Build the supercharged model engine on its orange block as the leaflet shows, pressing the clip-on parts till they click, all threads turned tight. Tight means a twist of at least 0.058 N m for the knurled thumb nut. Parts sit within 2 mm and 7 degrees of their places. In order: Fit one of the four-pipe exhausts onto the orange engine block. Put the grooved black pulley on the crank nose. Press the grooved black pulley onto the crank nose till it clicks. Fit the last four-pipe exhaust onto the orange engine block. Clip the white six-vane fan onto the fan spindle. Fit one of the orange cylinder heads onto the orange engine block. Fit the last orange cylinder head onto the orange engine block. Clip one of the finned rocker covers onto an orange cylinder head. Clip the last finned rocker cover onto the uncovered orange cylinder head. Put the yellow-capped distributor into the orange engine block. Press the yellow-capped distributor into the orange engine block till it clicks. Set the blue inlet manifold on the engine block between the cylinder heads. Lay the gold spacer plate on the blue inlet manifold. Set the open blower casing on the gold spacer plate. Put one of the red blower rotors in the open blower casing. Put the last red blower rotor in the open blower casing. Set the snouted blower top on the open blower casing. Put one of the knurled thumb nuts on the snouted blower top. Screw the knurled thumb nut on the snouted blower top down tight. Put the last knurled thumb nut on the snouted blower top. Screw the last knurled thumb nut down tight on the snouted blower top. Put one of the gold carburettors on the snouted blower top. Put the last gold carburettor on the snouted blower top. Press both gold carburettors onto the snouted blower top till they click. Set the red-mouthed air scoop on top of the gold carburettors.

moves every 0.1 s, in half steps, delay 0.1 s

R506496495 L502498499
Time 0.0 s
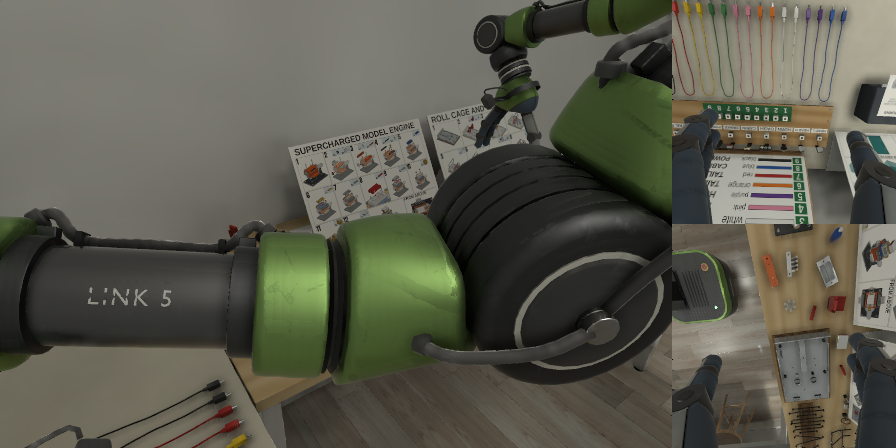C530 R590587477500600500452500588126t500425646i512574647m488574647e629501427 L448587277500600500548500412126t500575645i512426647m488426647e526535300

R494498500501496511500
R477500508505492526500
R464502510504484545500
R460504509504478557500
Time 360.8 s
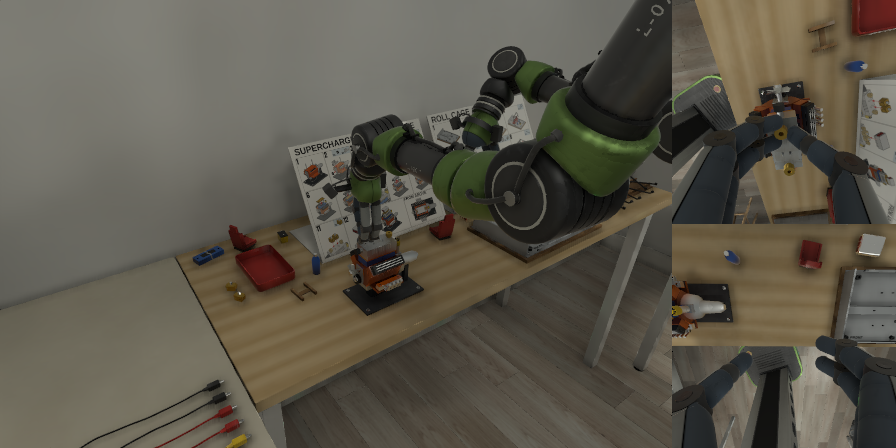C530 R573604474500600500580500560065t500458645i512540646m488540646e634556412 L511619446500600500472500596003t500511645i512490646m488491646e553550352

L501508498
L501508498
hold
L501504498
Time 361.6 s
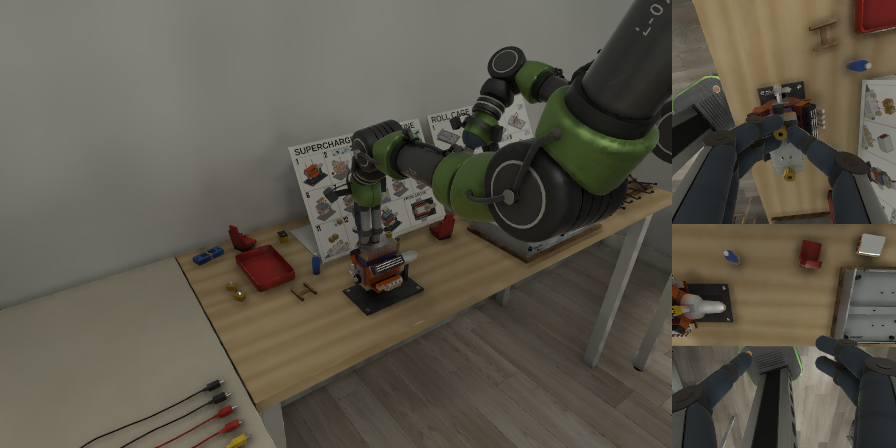C530 R573604474500600500580500560065t500458645i512540646m488540646e634556412 L511621446500600500472500596003t500511645i512491646m488491646e553549352

L502500499501574498500t500495498i500503499m500505498
L502500499501610498500
L504498499501632498500t500494497i500504498
L504498499502644499500t500493497i500505498m500505498
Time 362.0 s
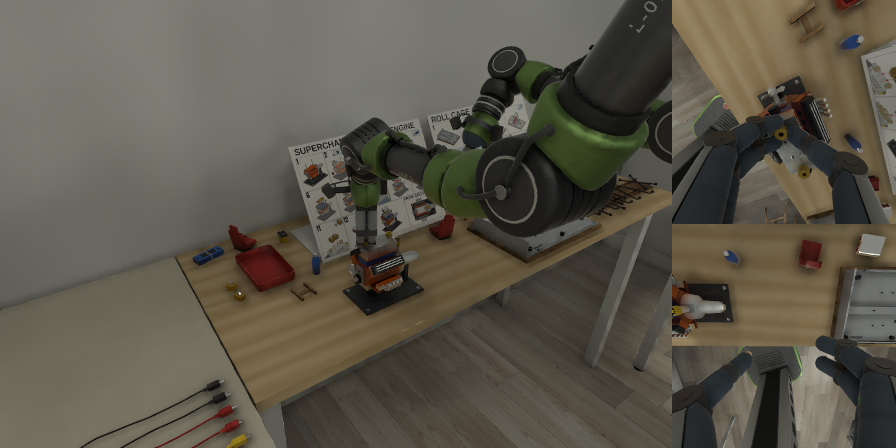C530 R573604474500600500580500560065t500458645i512540646m488540646e634556412 L511621446500600499508501600002t500511645i512491646m488492646e551549354

L505496497502650499500t500492497
L505496497503652497500
L503496497501652496500m500505498
L504496495501652498500
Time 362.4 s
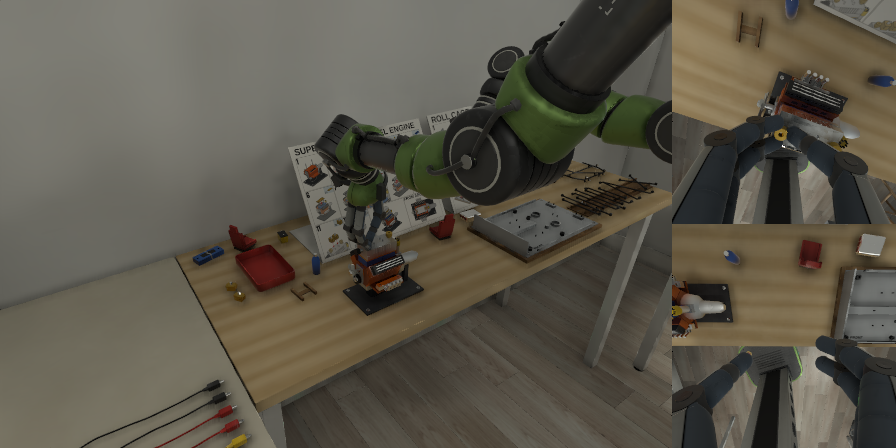C530 R573604474500600500580500560065t500458645i512540646m488540646e634556412 L512621446499600499576502565002t500511645i512491646m488492646e543543362

L502496494502652499500
L502498492505652504500
L502498492507652506500
L500498492508652509500
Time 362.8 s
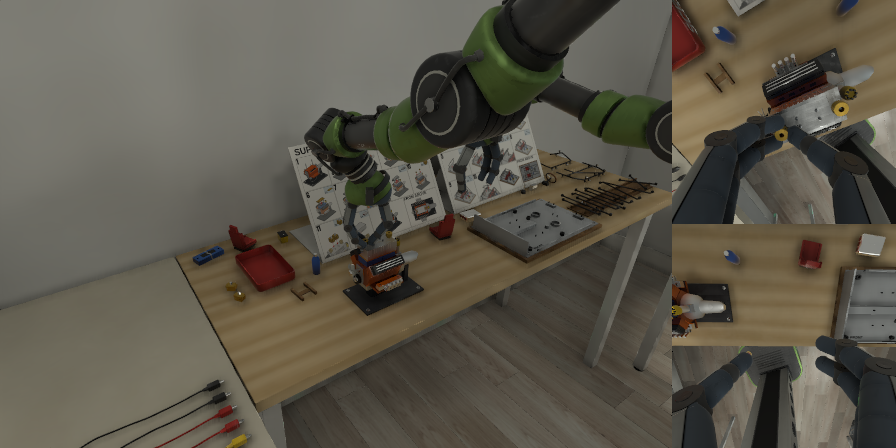C530 R573604474500600500580500560065t500458645i512540646m488540646e634556412 L512622445497600502600503491002t500511645i512492645m488492646e536532375

L500496492505652512500
L498496491502652513500
L498498493497652512500
L497498495493652510500
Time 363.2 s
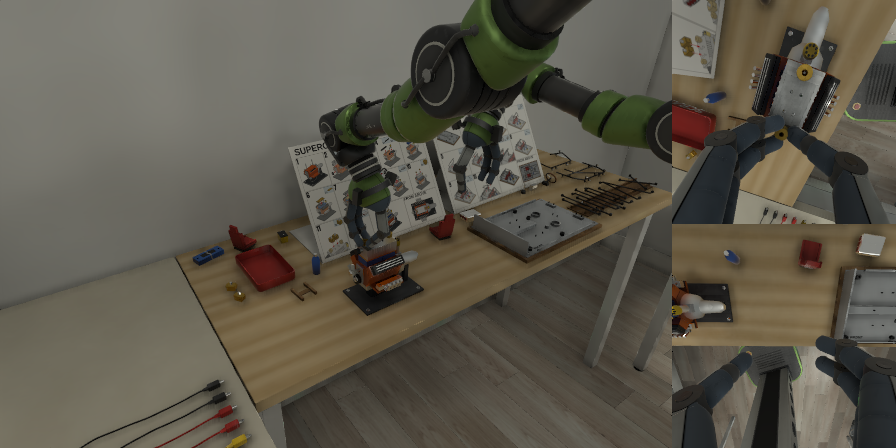C530 R573604474500600500580500560065t500458645i512540646m488540646e634556412 L512621445496599509563510423002t500511645i512492646m488493646e537527383

L497498497489652509500
L497498497487652509500
L494498498484652506500
L496500501484652504500
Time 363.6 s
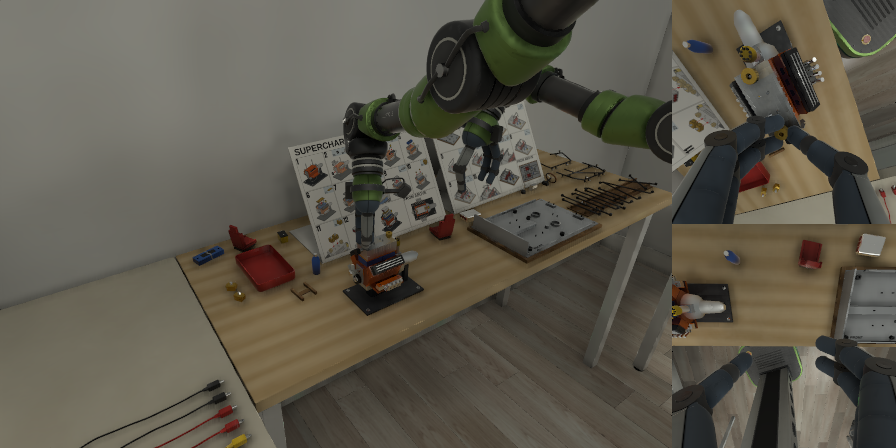C530 R573604474500600500580500560065t500458645i512540646m488540646e634556412 L511622445498600507488507401002t500511645i512492646m488493646e542526386

L496500501487652502500
L496500501491652504500
L498498501495652503500
L498498501499652504500
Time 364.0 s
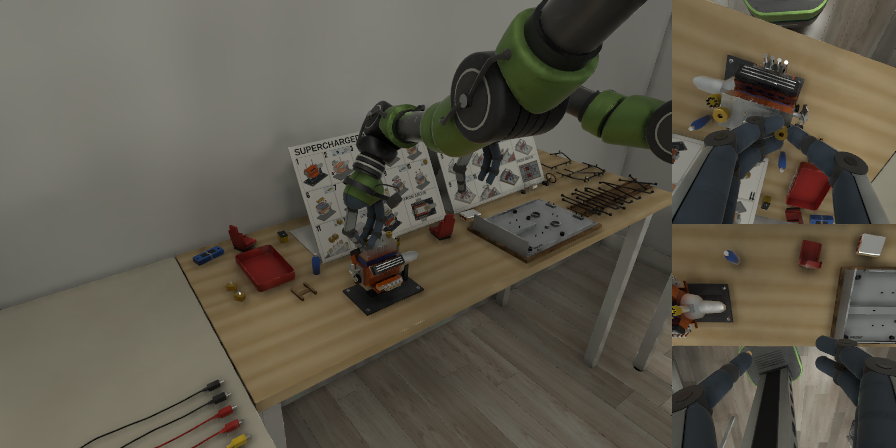C530 R573604474500600500580500560065t500458645i512540646m488540646e634556412 L510622445501600501420502439002t500511645i512491646m488493646e548533380

L498498501501652504500
L499500502501654502500
L499500502503652503500
L501500502503648503500
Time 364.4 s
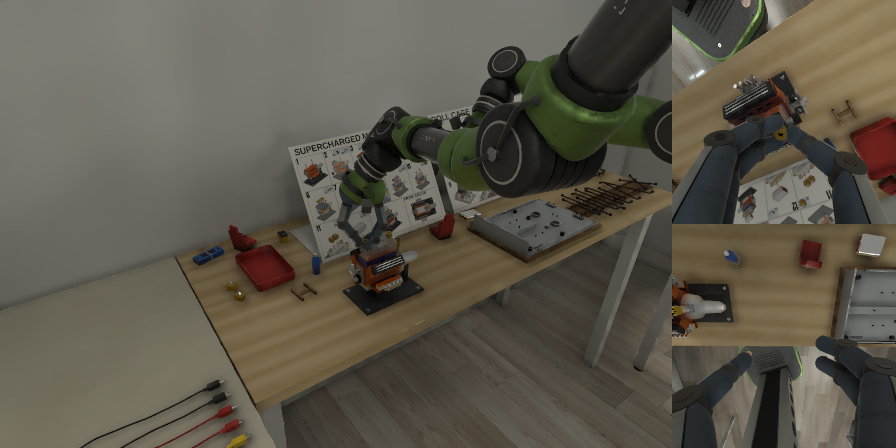C530 R573604474500600500580500560065t500458645i512540646m488540646e634556412 L510622445502600499401502515001t500510645i512491646m488493646e553544365

L502498501505640504500
L501498502505622504500
L499498502505584504500
hold
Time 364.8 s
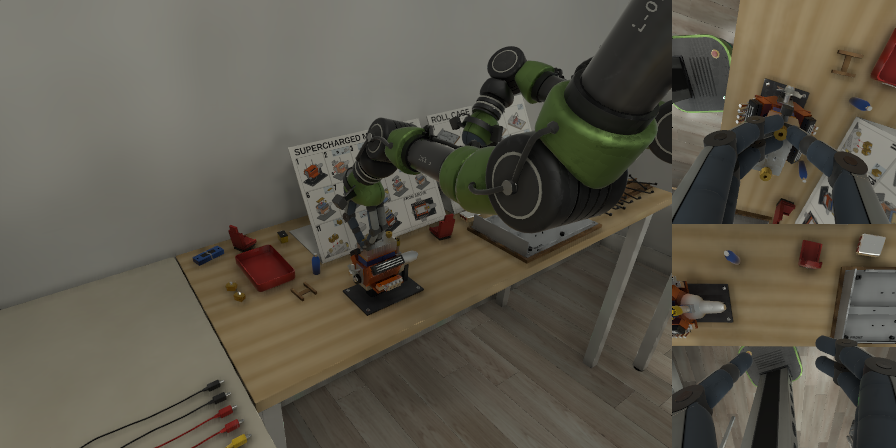C530 R573604474500600500580500560065t500458645i512540646m488540646e634556412 L511622446501600499436501577001t500510645i512491646m488492646e554549355

hold
hold
hold
hold
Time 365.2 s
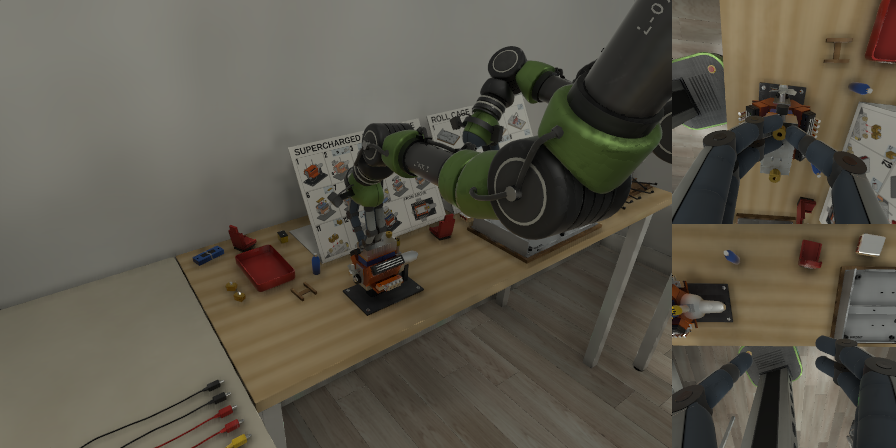C530 R573604474500600500580500560065t500458645i512540646m488540646e634556412 L511622446500600500447500585001t500509645i512490646m488491646e554549353

L501498498t500496498i500504498m500504498
L501496496501494498500t500499500i500501500m500501500
L502494494501462498500t500501500i500499500m500499500
L502492492499426498500t500502500i500498500m500498500
L502492494498390499500t500503500i500496500m500497500
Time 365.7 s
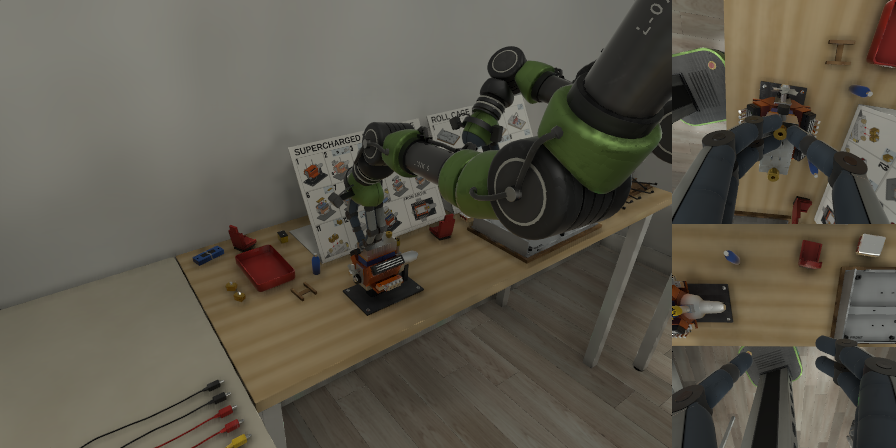C530 R573604474500600500580500560065t500458645i512540646m488540646e634556412 L511621446501600500440500580004t500511645i512489646m488490647e554549353

L501494496499370502500t500504500i500494500m500494500
L499496496499358504500t500504499i500496500m500494500
L499496498501354504500t500504499m500495500
L499496498499352504500t500503500
